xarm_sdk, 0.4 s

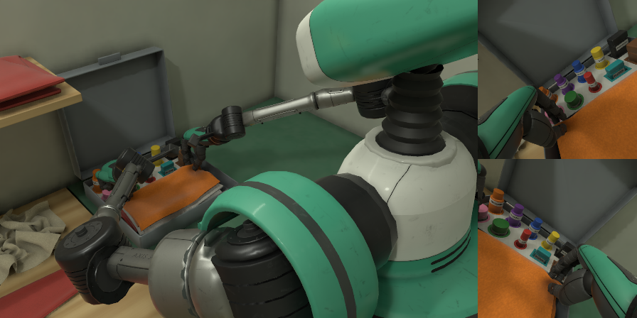R 688 -118 60, 17 7 -98, 98 6 17, 5, tips 15 33 124, 24 52 125, 6 53 125, -10 41 58, -22 40 53. L 691 82 57, 19 -5 -98, -98 1 -19, 3, tips 15 -33 124, 23 -51 126, 7 -51 124, -10 -41 60, -21 -40 53. Base. Camera -194 457 789, 63 -53 -56, -64 -77 0
right.set_servo_cartesian([687.9, -118.3, 59.5, 170.0, -3.4, 94.0])
right.set_gripper_position(43)
right.move_thumb(15.1, 32.7, 124.3)
right.move_index(24.0, 51.7, 125.4)
right.move_middle(6.0, 53.4, 125.1)
right.move_ring(-9.8, 41.3, 58.3)
right.move_little(-21.6, 40.3, 52.7)
left.set_servo_cartesian([691.2, 82.2, 57.3, -169.1, -2.9, -91.0])
left.set_gripper_position(25)
left.move_thumb(15.4, -33.1, 123.6)
left.move_index(23.3, -51.1, 126.0)
left.move_middle(6.5, -50.7, 123.8)
left.move_ring(-9.9, -41.5, 59.9)
left.move_little(-21.2, -39.7, 53.4)
base.move(0.0, 0.0, 0.0)

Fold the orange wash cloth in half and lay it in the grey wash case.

right.set_servo_cartesian([688.1, -118.5, 59.4, 170.0, -3.4, 94.0])
right.set_gripper_position(196)
right.move_thumb(15.1, 28.7, 124.7)
right.move_index(23.5, 65.3, 125.8)
right.move_middle(6.2, 65.6, 125.2)
right.move_ring(-9.8, 40.1, 66.0)
right.move_little(-20.8, 39.3, 59.3)
left.set_servo_cartesian([691.2, 82.3, 57.1, -169.1, -2.9, -91.0])
left.set_gripper_position(192)
left.move_thumb(15.4, -28.1, 124.6)
left.move_index(23.3, -65.1, 125.3)
left.move_middle(6.1, -64.9, 125.5)
left.move_ring(-9.9, -41.0, 64.5)
left.move_little(-21.0, -39.0, 59.9)
base.move(0.1, 0.0, 0.0)
